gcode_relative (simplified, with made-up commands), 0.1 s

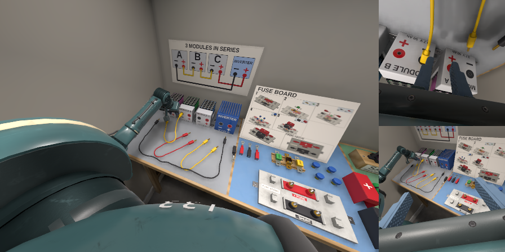R 268 -326 480, 59 70 -40, 76 -65 -2, 110. L 563 471 94, 50 16 -85, -33 94 -1, 30. Base. Head 34 43. Camera 98 46 566, 61 40 -68, 55 -83 0

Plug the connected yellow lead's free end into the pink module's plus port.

T2 G91 G1 X-8.7 Y10.1 Z-2.9 A-0.1 B-0.1 C3.5 S29.7
